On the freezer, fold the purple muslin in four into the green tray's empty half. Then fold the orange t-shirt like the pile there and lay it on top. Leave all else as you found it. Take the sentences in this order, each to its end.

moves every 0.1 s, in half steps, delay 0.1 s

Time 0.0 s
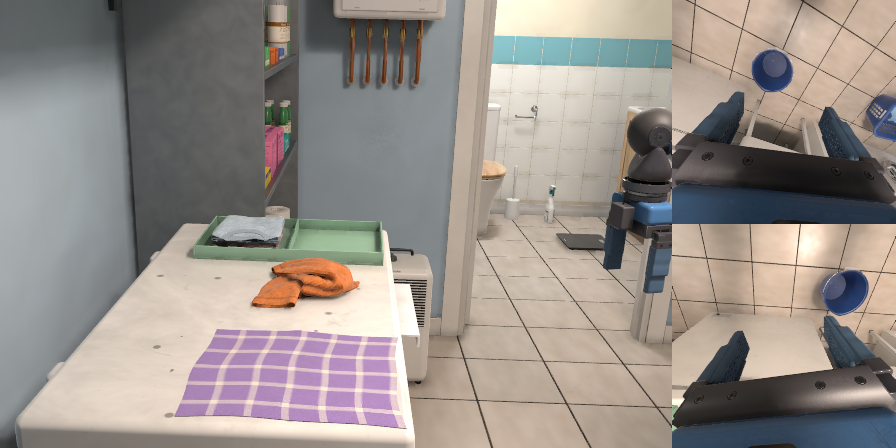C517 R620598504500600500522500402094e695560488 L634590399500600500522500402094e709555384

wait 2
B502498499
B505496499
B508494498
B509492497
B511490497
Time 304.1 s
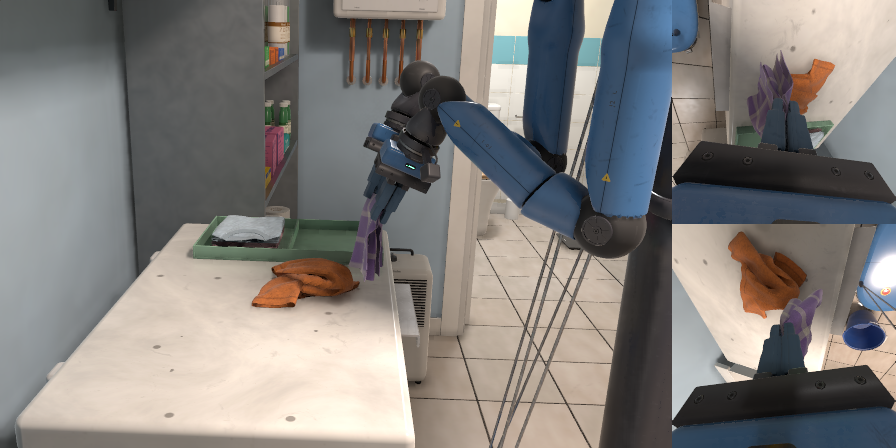C517 R518581562463591483592539507004e607568589 L520584538461590518408461493006e596568480

R512500556502510501500 L504500556499508502500
R512500556500510503500 L505498555502508501500
R512500556500510503500 L505498555502510501500
R512500556500510503500 L504500556500510503500
R509500553502508501500 L504500554499510502500
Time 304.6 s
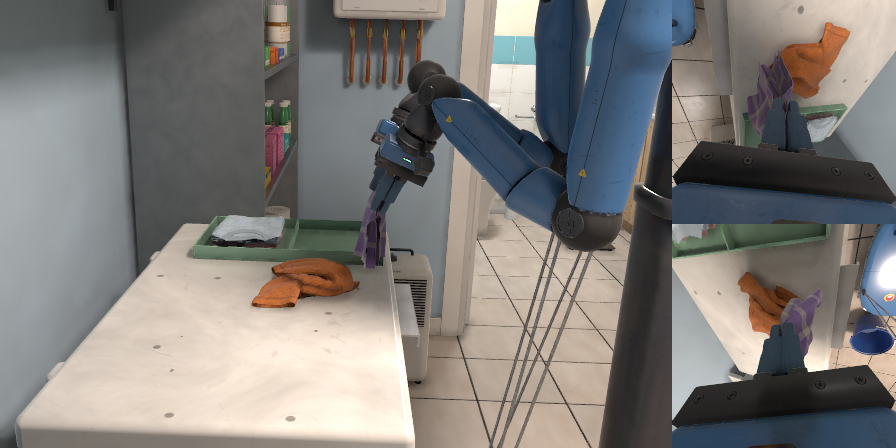C517 R521581578460590487591541498004e615567588 L521584554461589521409459501006e590567487

R505500534 L502500531500506500500
R501498511500502500500 L501498508
hold
hold
R501500498 L501500498
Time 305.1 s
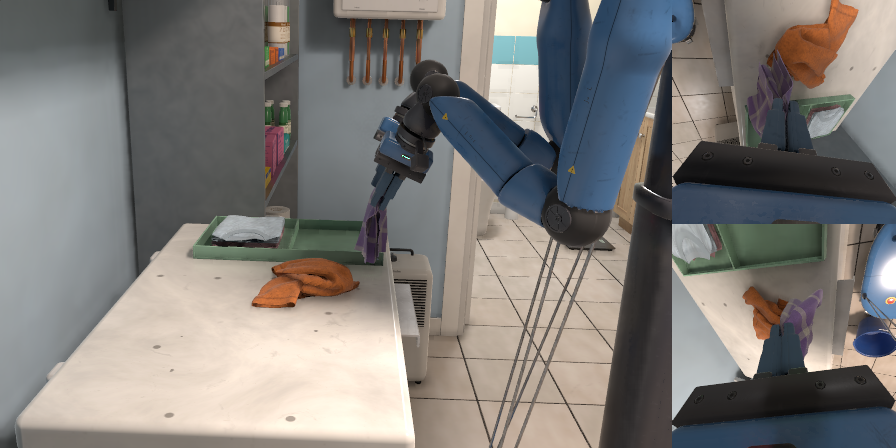C517 R522581582459591488591541497004e616566587 L521584558461589522409459504006e589567489

hold
hold
hold
hold
hold
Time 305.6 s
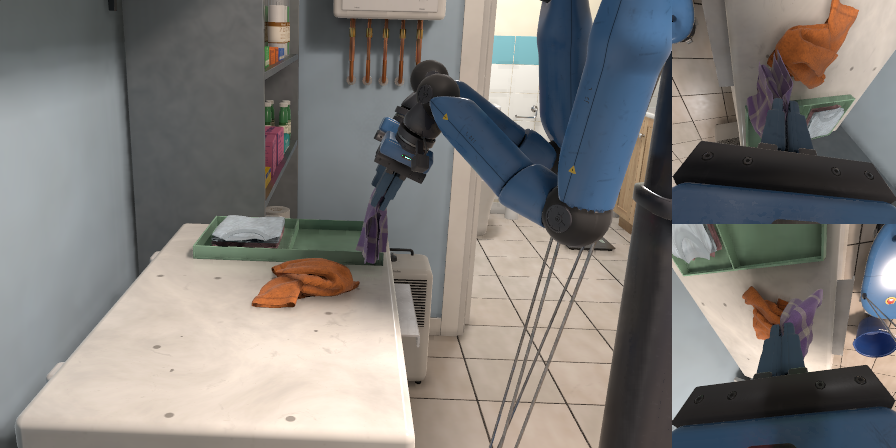C517 R522581582459591488591541497004e616566587 L521584558461589522409459504006e589567489

B500495500
B500487500
B500476500
B500467500
B500459501
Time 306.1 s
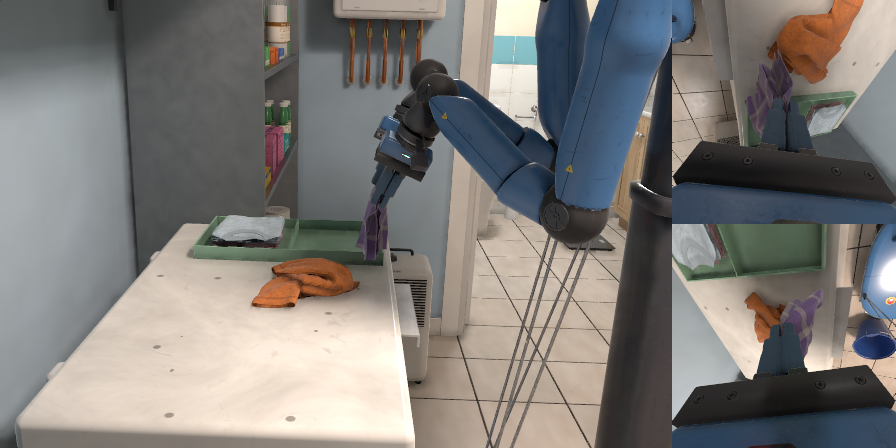C517 R522581590459591488591541497004e616566596 L521584566461589523409459503006e589567498

B500454501
B500451500
B499450500
B499452501
B500456501
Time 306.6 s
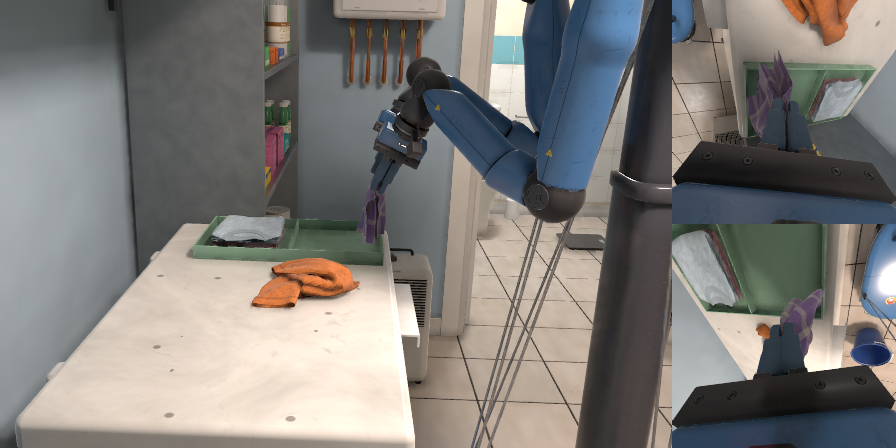C517 R523581618459591487591541497004e617566623 L523584594461589522409459503006e591567525

B500461500
B500468500
B500477500
L500498494 B500487500
hold
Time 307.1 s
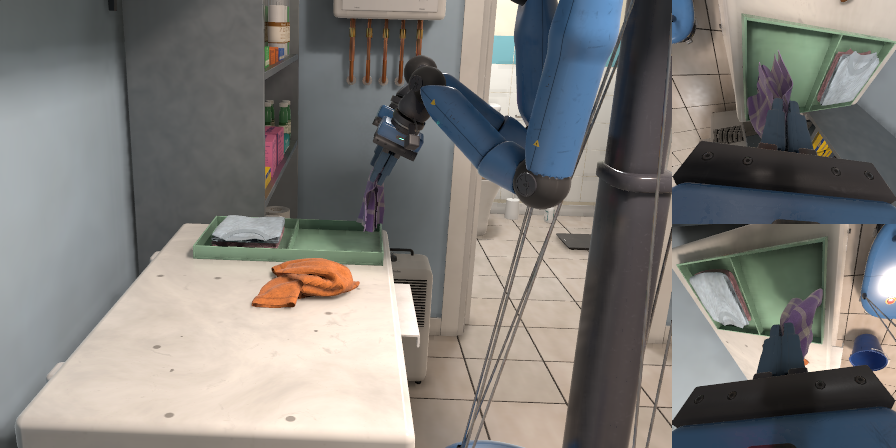C517 R524581634459590487591541497004e618566638 L523584610461590522409459503006e591567541

hold
hold
hold
hold
hold
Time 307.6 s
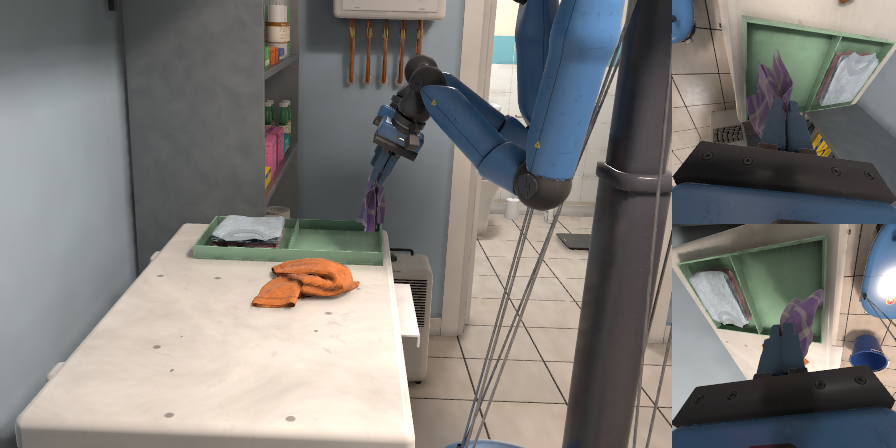C517 R524581632459591488591541497004e618566638 L523584609461589522409459503006e591567540

B500500500
hold
hold
hold
hold
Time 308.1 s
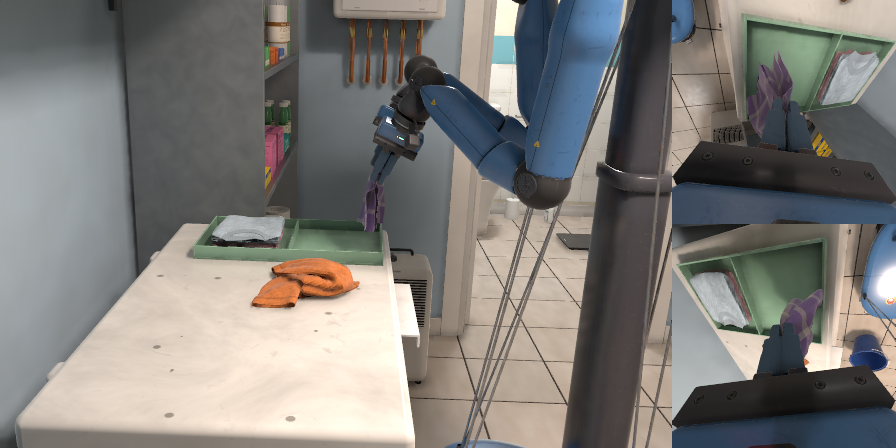C517 R524581632459591488591541497004e618566638 L523584609461589522409459503006e591567540

hold
R495506509500500497500 L496506507500500497500
R491512513499500492500 L490512512499500492500
R488514514498500490500 L488514514501500490500
R488516514499502492500 L488514514499500492500
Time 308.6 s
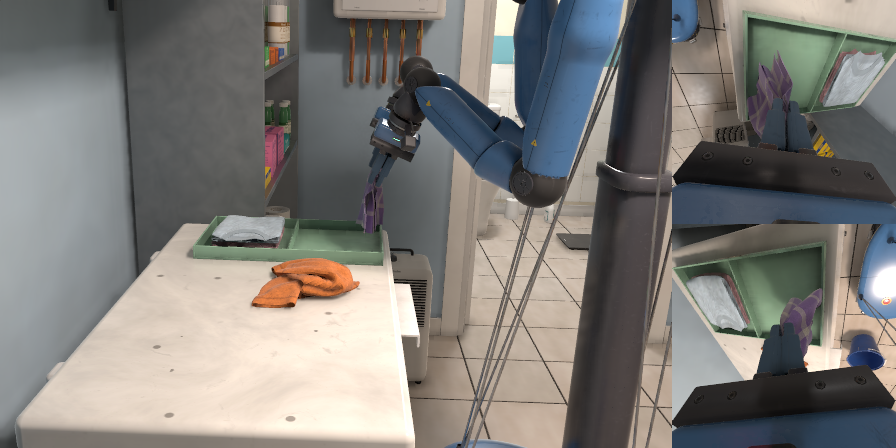C517 R523583635463592487593537497004e615567638 L522586611464591522407463503006e590567542

R488516514501502490500 L490516512499500492500
R491516513501500490500 L490516512499500492500
R493522508501500490500 L493522508501500490500
R497530503499500489500 L497528503499502489500
R497532500499500489500 L497532500499502489500
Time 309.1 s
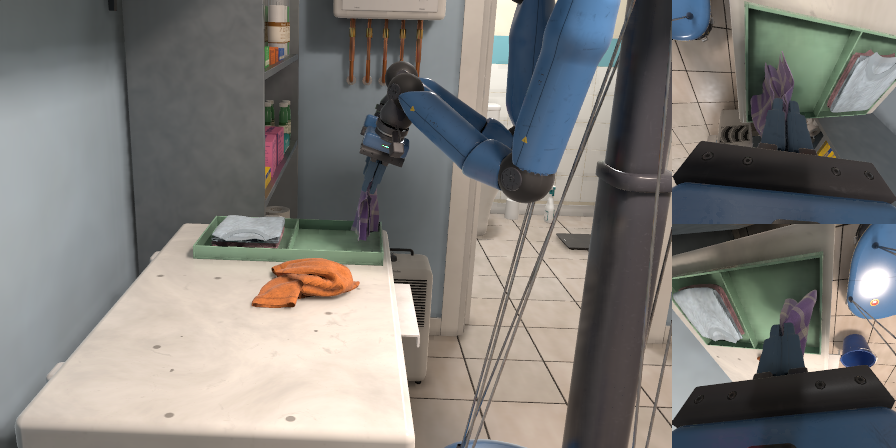C517 R520589637472595487596528496004e609567638 L519591613473594522404472503006e585565546

R496534499499500489500 L496534499499500489500
R487536499499500486500 L487536499501500487500
R475538502500500484500 L475538502500500484500
R467536501502500483500 L467536501500500482500
R465534501499500483500 L465534501500500482500
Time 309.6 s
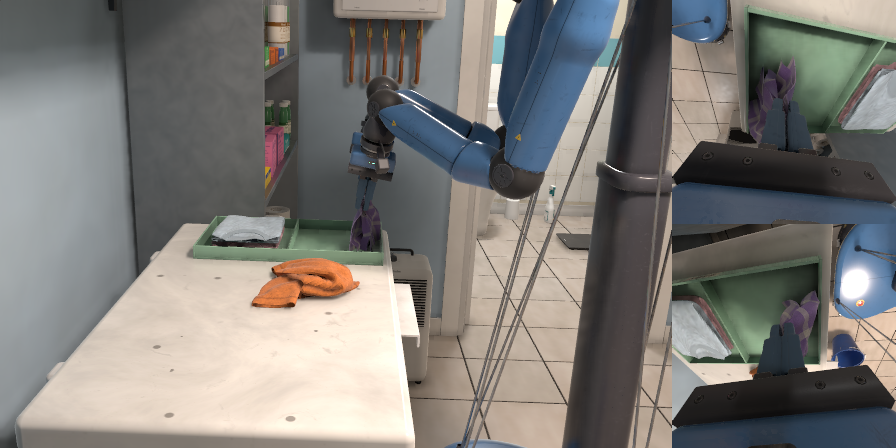C517 R515600638486598487599514497004e599568639 L514602614487597521401486504006e579564549

R465532501499502483500 L465532501500500484500
R466532502500502484500 L466532500499500486500
R465532501500500484500 L466532500499500486500
R463534500499500486500 L463532503500500484500
R462534501499500486500 L460534500500500484500
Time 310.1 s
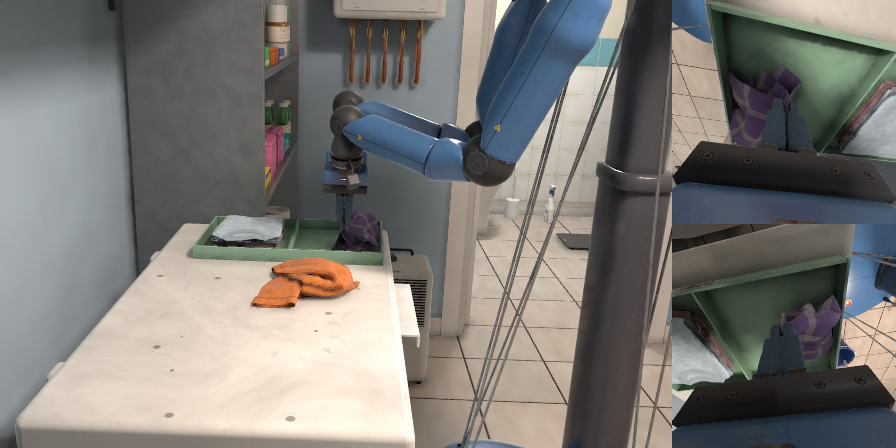C517 R505609638501599486600498496004e583565640 L505612614502598521400502504006e567559554

R462534501500500484500 L460534500499500486500
R466528502501500487500 L467528501499500486500
R472522502501500490500 L470520501499500489500
R476520500501500490500 L475518502501500490500
R476520500499500489500 L476518500499500492500
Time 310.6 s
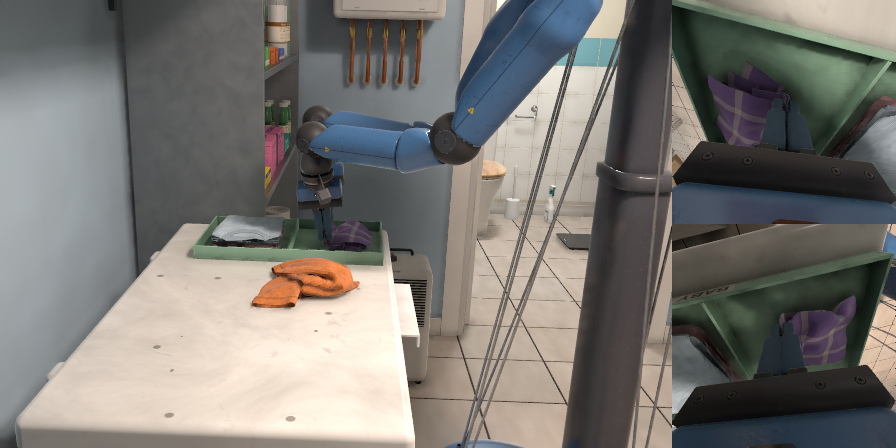C517 R497616638513598486599487496004e571562641 L496619615514597520401513504006e556552559

R476520500499500489500 L476518500499500492500
R477518502499500492500 L476516500501500490500
R486512501 L484508500
R494504500501500498500 L496502499
hold
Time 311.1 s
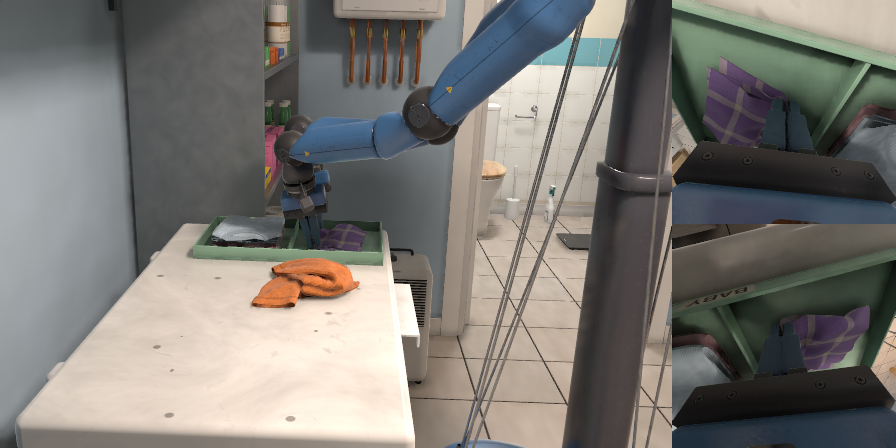C517 R491621638520597485598479496004e559557641 L490623615521596520402521504006e543541564

R503496500500500500500
hold
L500502500498500499500
R499502502500500500518 L498502499498500499515
hold
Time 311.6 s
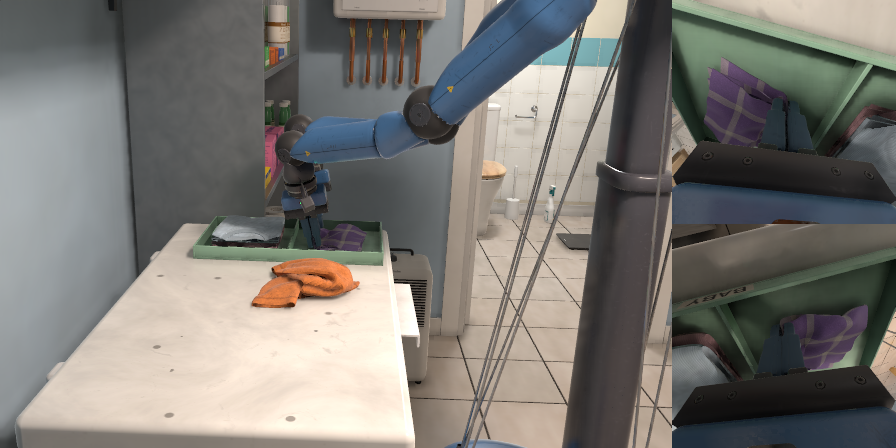C517 R492621638520597485598479496004e559557642 L491623615521596520402521504006e543541564

R500500497
L501500496500498500500
L500500497
R498498499 L498500499
R497498497 L498500499
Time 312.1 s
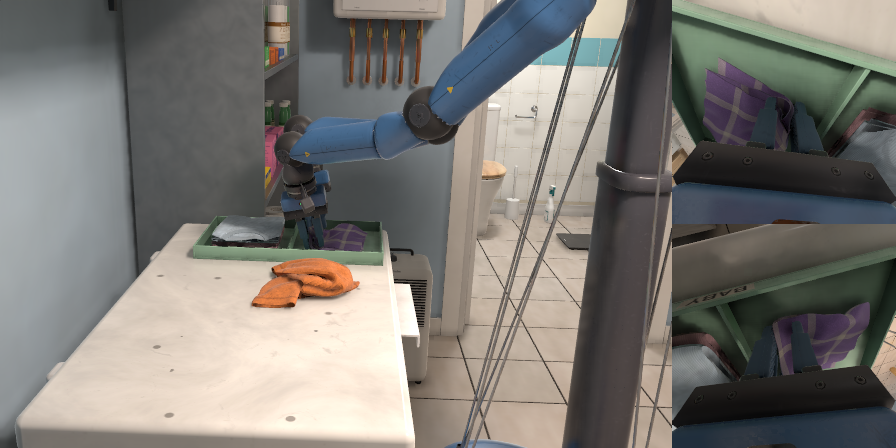C517 R491621638520597485598479496022e559557641 L491623614521596520402521503021e543541564

R493494499500500503500 L493494499500500503500
R489490501501500508500 L487488499499500507500
R486488501499500510500 L486486501499500510500
R484488500501500508507 L486484501499500510507
R484484500501500511500 L487482499501500511500
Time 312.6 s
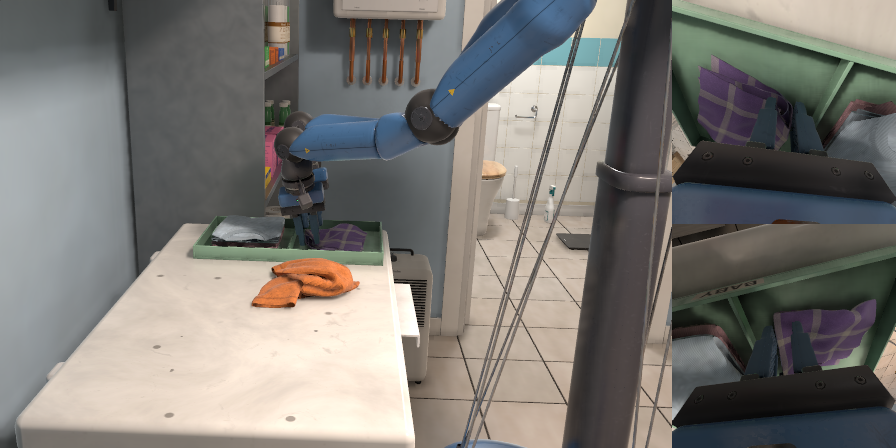C517 R488618638514598485599485496022e560557641 L487620614515597520401515503021e545543563

R487482499501500514500 L487480499501500511500
R490480499501500514500 L489478501499500513500
R493476502501500514524 L490474499500500516523
R503460508500500516500 L502458489500500518500
R518446513500500518500 L514442478499500520500
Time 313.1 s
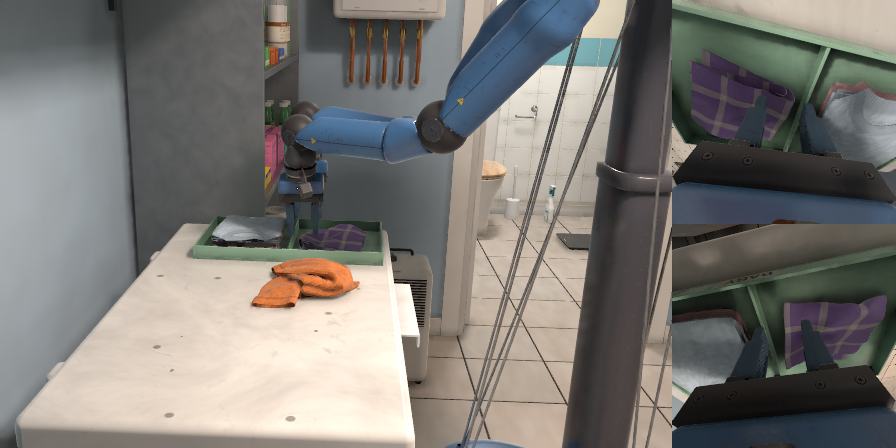C517 R486611639500599486600499496052e565560641 L485613613501598520400501503052e552549559

R527438515500500521500 L522434472499500520500
R528436516500500521500 L523432470497500521500
R527436518500500521500 L522434472497500521500
R522442514501500520500 L518440476497500519500
R513466509501500511500 L510464485498500511500
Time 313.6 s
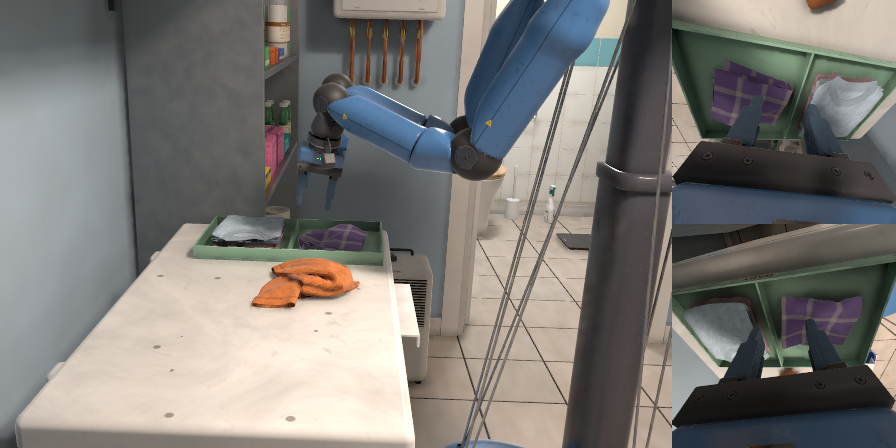C517 R493594643480597487598519496052e579565641 L491595605482597518402481503052e566559552

L502488494
R499500502
hold
hold
R501500498
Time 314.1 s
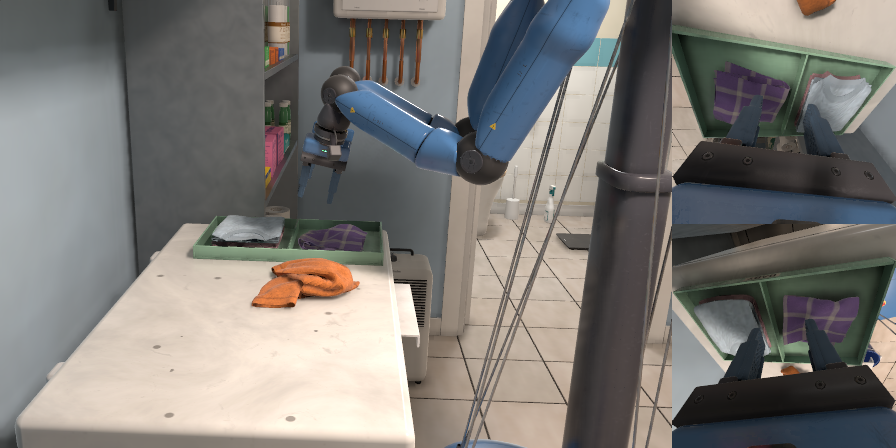C517 R493593644479597487598521496052e580565642 L491593605480596518402480503052e566559552

B500503500
B500512500
B500525500
B501537499
B501547499
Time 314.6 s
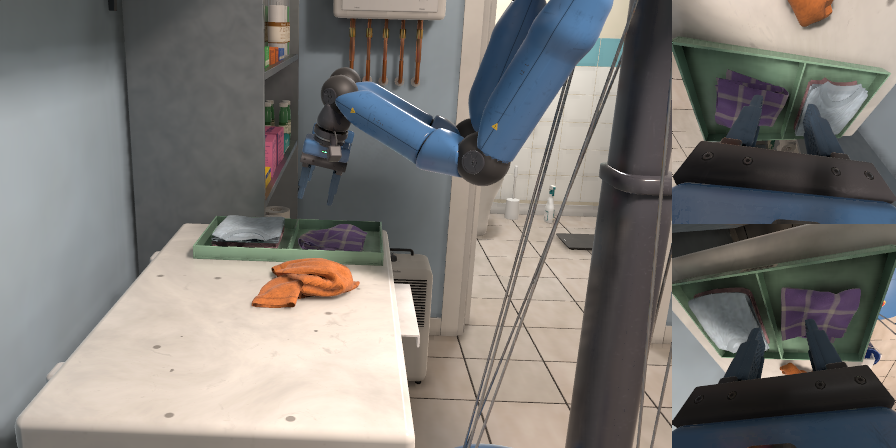C517 R493593636479597486598521496052e579565632 L490593597480597517402479503052e566559543

B501554500
B501557500
B501555499
B501551499
B500544500
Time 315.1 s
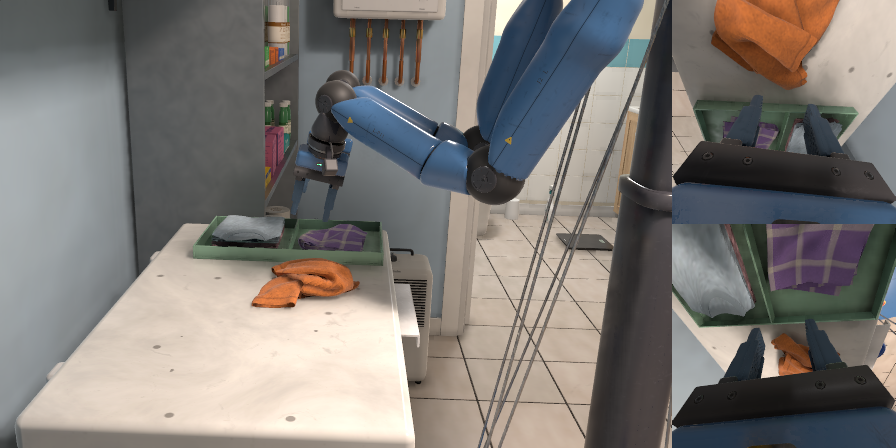C517 R491593604479597487598521496052e578565602 L489593565480596518402480503052e564559513

B500536500
B500524500
B501512500
hold
hold
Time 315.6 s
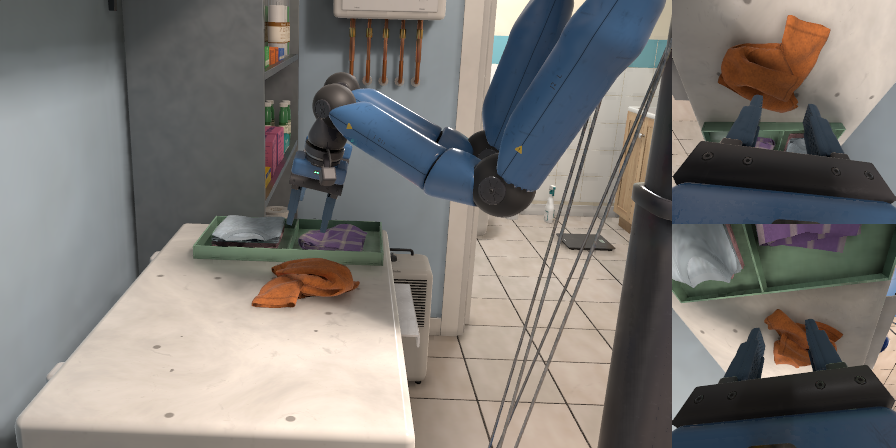C517 R491593592479597487598521496052e577565590 L488593553480596518402480503052e564559501

hold
hold
hold
hold
hold
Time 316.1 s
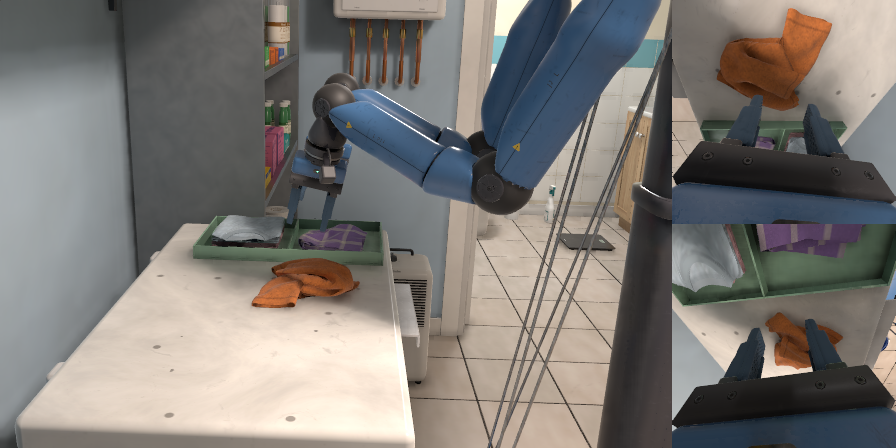C517 R491593593479597487598521496052e577565591 L488593554480596518402480503052e563559502

hold
hold
R499506489503486500520 L498502487500498500500
R497512473505470497500 L494502471501496498500
R495512466507466498500 L492504461503496497500
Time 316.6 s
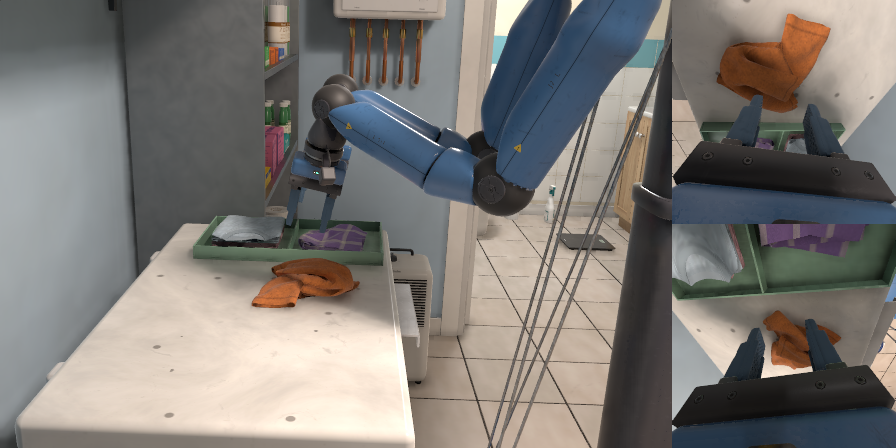C517 R491594591481597487598520504052e577565590 L488594552480596518402480502052e564559501

R495512466507466498500 L492504461503496497500
R496514468507466498500 L492504464501496496500
R497514470507466498500 L492504467500496497500
R497514473505466497500 L494504468501496498500
R497514470505466497500 L493504465501494498500
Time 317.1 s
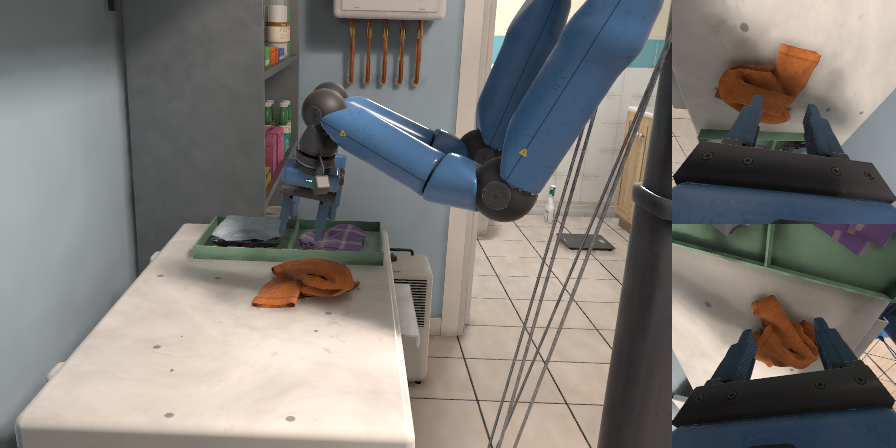C517 R489598582487598488592516536072e574564588 L485595542483597519402483498052e564560497

R495512469507466498500 L490504465501494498500
R495512469507466498500 L490504465503496497500
R497514470507466498500 L493504465501496496500
R497514470504466498500 L493504465500496497500
R497512470504466498500 L493504465501496498500
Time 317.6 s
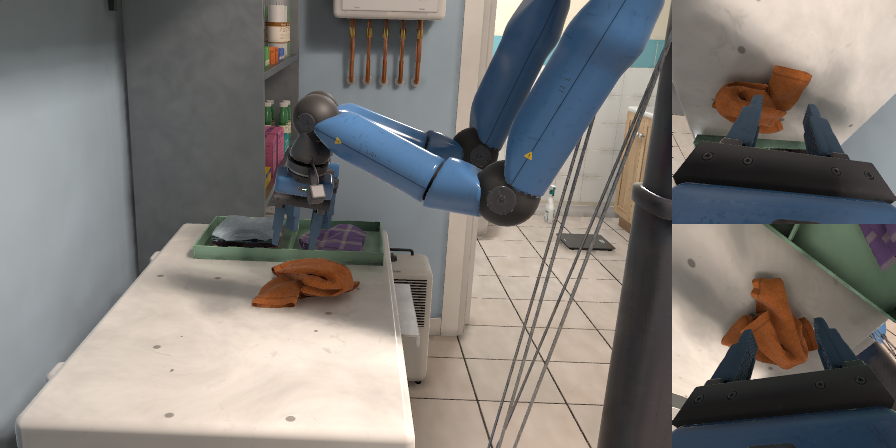C517 R488602574493599491575511565072e570563586 L483596533484597519401485494052e564561493

R495512472507466498500 L493504465501496498500
R495514472507466498500 L493504465501496498500
R495514469507466498500 L492504467501496496500
R495512469507468498500 L490504465501496496500
R495512472507468498500 L492502464501496498500
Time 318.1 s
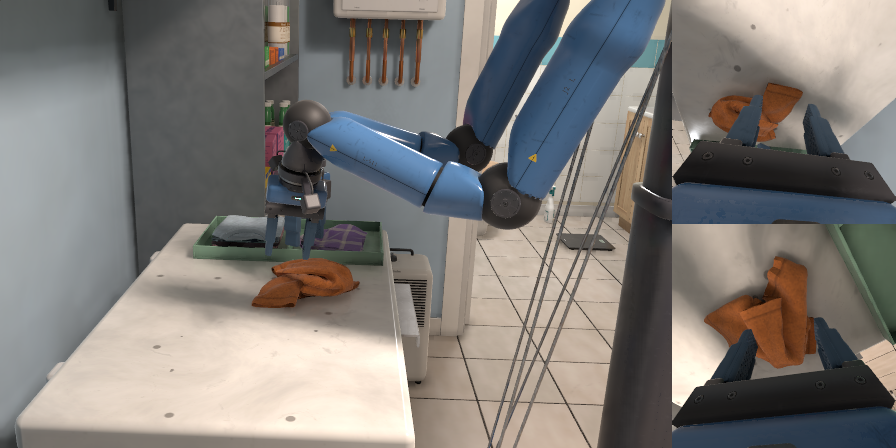C517 R486606565498600496548504588072e565561581 L480597522486597520401488489052e563561489

R495514472505466497500 L493504465501496498500
R497512473504468498500 L494504468501496498500
R499506483503480500500 L496502480501496498500
hold
R500500500
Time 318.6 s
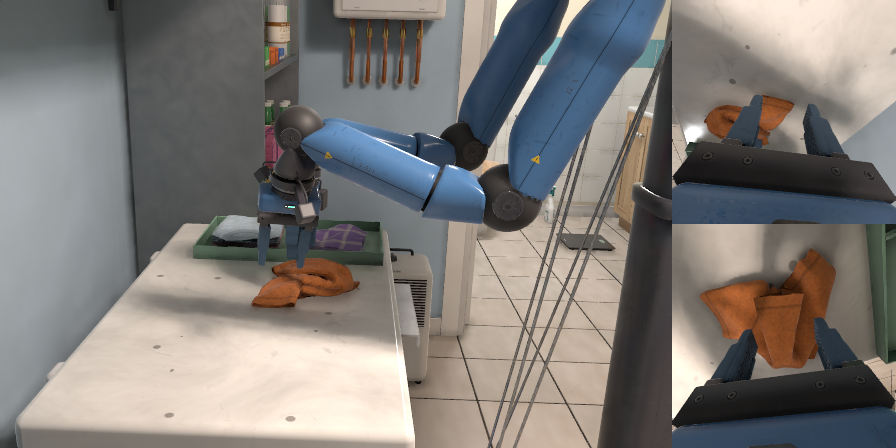C517 R485609560500600500527500596072e563559579 L479598516487597521402490486052e562561487

hold
hold
hold
R492520493500510500496
R487540491501518498494
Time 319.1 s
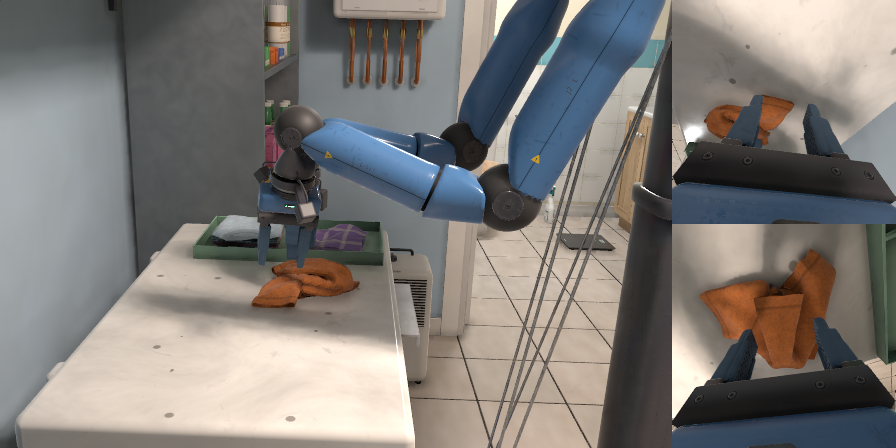C517 R485611560500600500531500595072e562559578 L479598516487597521402490486052e562561487

R490536494501514498500
R497524497
R500518500
R502518501
R500510500
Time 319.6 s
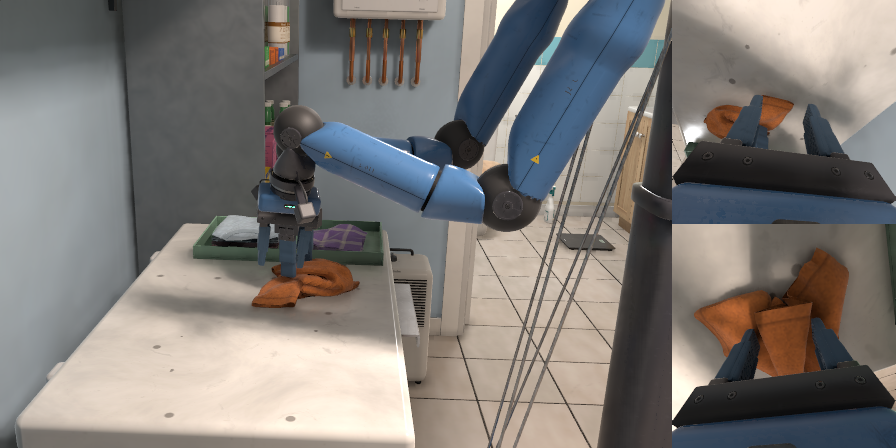C517 R483618559501600500536500593066e561558578 L479598516487597521402490486052e562561487

hold
R500500500
R500500500500500500490
R500500500500500500490
R500500500500500500490
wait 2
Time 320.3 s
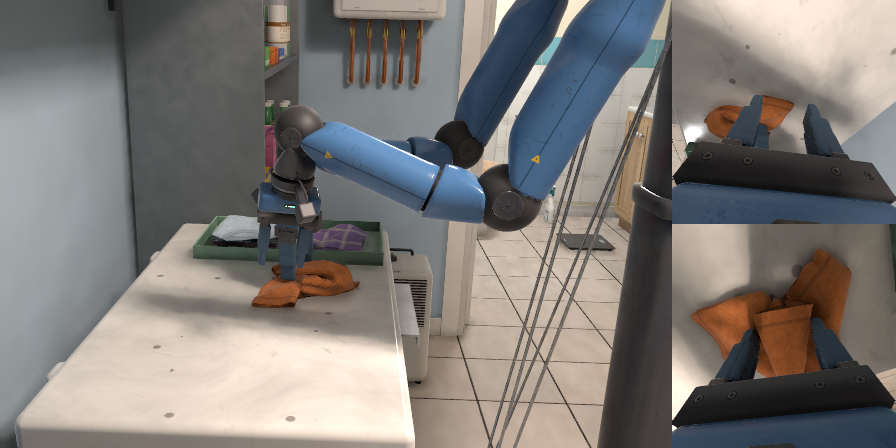C517 R483619559501600500536500593057e560558578 L479598516487597521402490486052e562561487

R500498500499500502490
hold
hold
hold
hold
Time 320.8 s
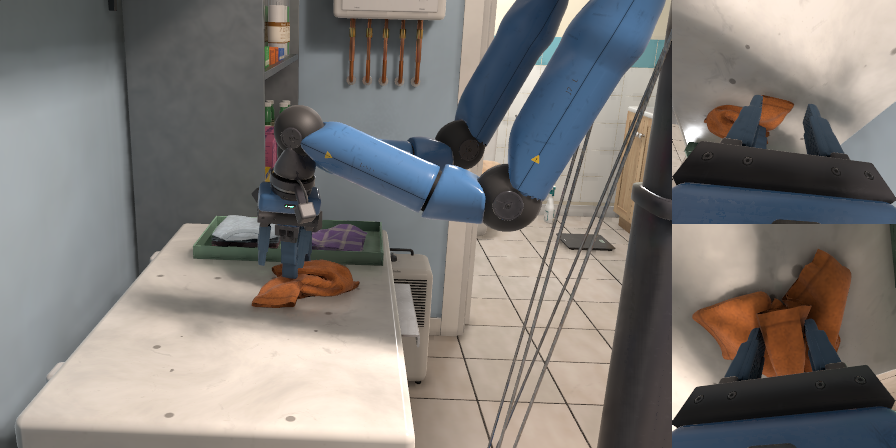C517 R483619559500600500536500593047e561558578 L479598516487597521402490486052e562561487

hold
hold
R501500498500500500490
R501500498500500500490
R502500501502500501494
hold
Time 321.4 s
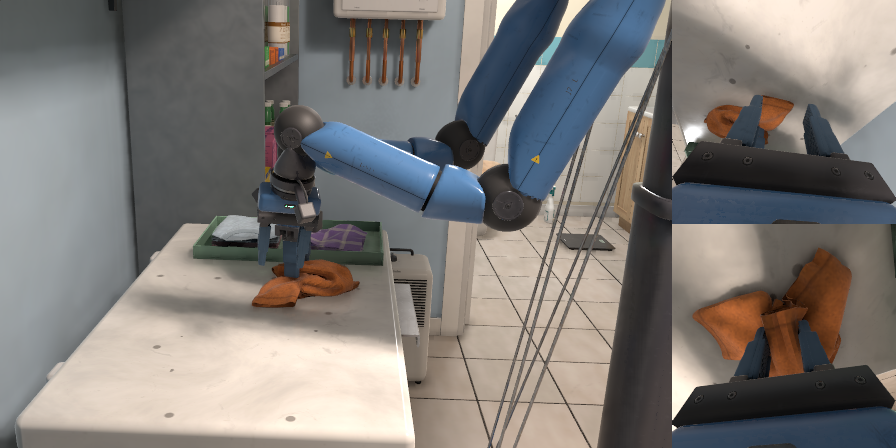C517 R483619559500600500536500593037e561558578 L479598516487597521402490486052e562561487

hold
hold
hold
R500498500498500499497
hold
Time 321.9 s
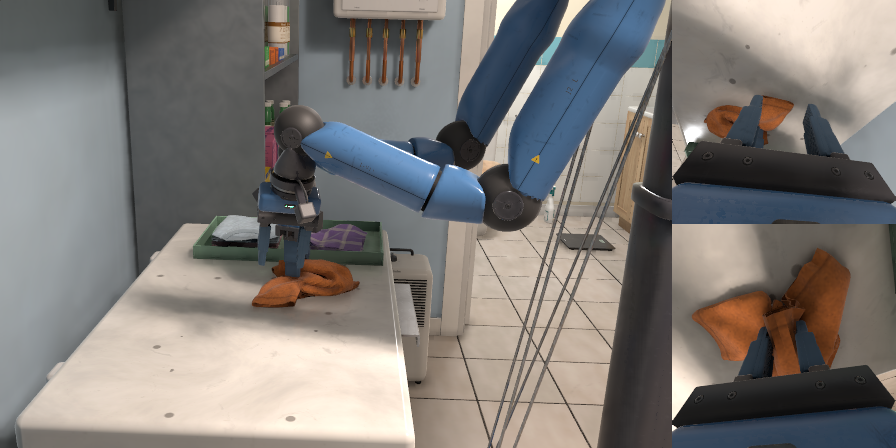C517 R483619559500600500536500593028e561558578 L479598516487597521402490486052e562561487

R500500500
R500500500502500501490
R500500500502500501490
R501500498500500500497
hold
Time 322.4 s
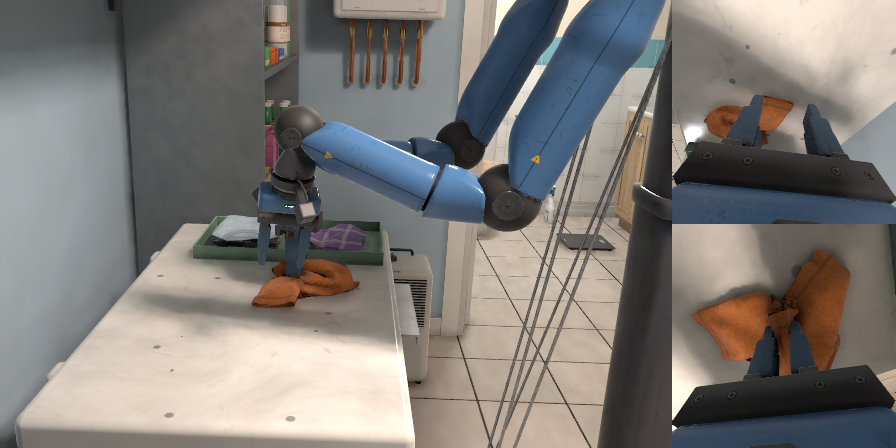C517 R483619559500600500536500593018e561558578 L479598516487597521402490486052e562561487

hold
hold
R500498500500500500493
R500498500500500500493
hold
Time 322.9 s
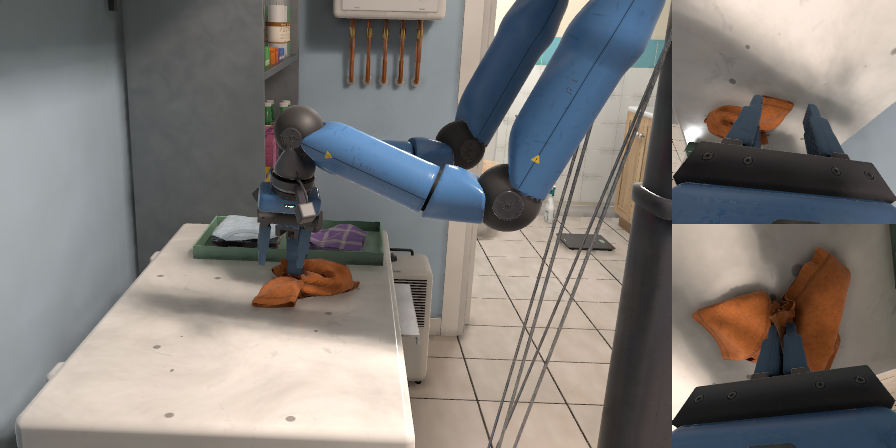C517 R483619559500600500536500593008e561558578 L479598516487597521402490486052e562561487

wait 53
R506472500500502503500
R511444499499506507500
R517434499501506508500
R517436499501506508500
R514442499498512511500
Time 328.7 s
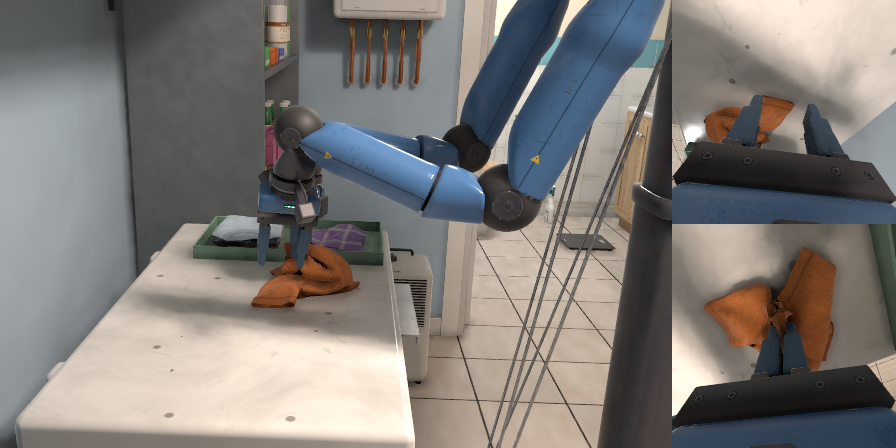C517 R486607558495600500540502592008e566561579 L479598516487597521402490486052e562561487

R511450502497518513500
R511454502497522513500
R510454501495522515500
R511454502495520515500
R511452502495520515500
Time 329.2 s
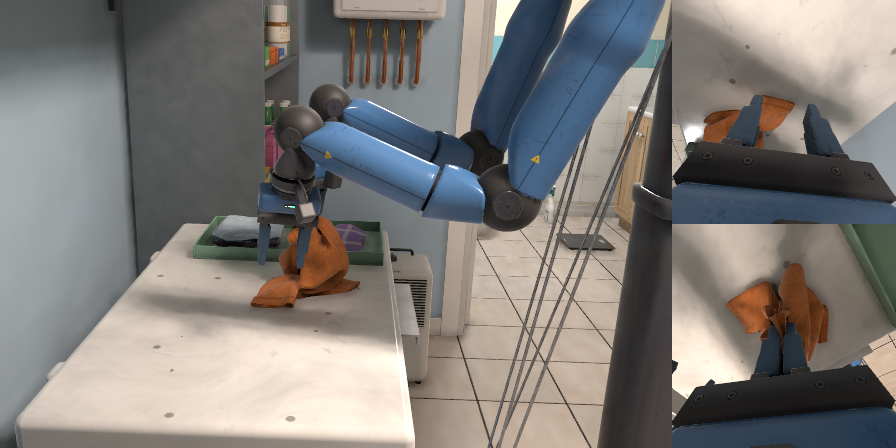C517 R489595559483599499553510584008e572563580 L479598516487597521402490486052e562561487

R511454502495520515500
R511454502495520515500
R511454502495522515500
R511452502495522515500
R511452502495520515500
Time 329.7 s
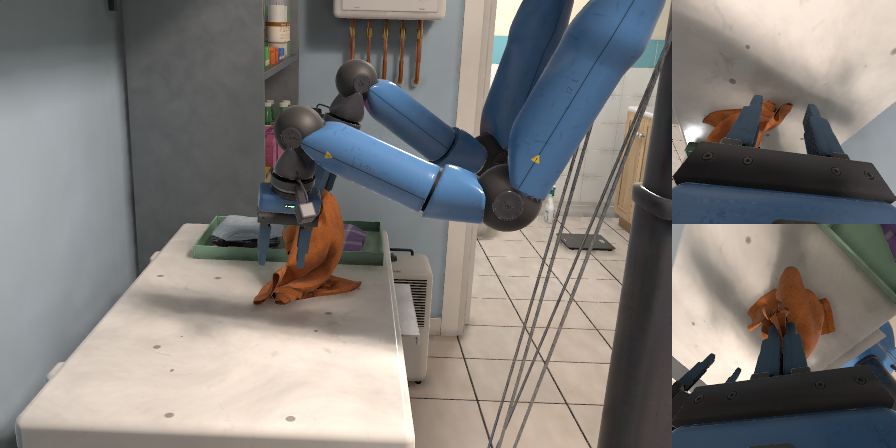C517 R492582559469595500566522572007e577565580 L479598516487597521402490486052e562561487

R511456502495518515500
R507474501498512509500
R502490501
hold
hold
